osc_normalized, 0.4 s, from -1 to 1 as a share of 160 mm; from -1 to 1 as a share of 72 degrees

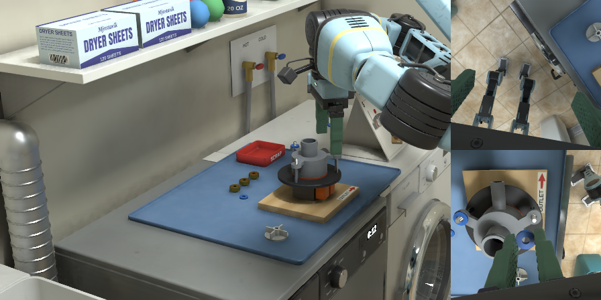R 340 -378 214, 0 0 -100, -90 44 0, 20. L 432 -20 306, 0 0 -100, 0 -100 0, 110. Base. Camera 735 1301 794, -8 -93 -35, -99 10 -5

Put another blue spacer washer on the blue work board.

[0.330, -0.295, 0.054, 0.001, -0.003, -0.325, 1.00, 0.000, 0.000, 0.000, 0.000, 0.000, 0.000, -1.00, 0.000, 0.000, 0.000]
